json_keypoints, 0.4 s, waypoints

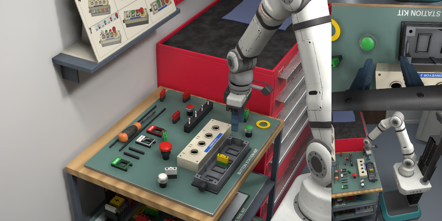R 413 -232 875, 0 0 -100, -12 99 0, 45. Base. Camera -116 1024 1799, 45 -71 -54, -85 -52 -3
{"arm": {"points": [412.8, -232.0, 995.1, 417.2, -264.1, 875.1, 409.6, -200.0, 875.1]}, "base": [0.0, 0.0, 0.000]}

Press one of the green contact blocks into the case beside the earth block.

{"arm": {"points": [430.1, -347.0, 993.7, 437.3, -379.2, 873.9, 424.4, -315.9, 873.5]}}
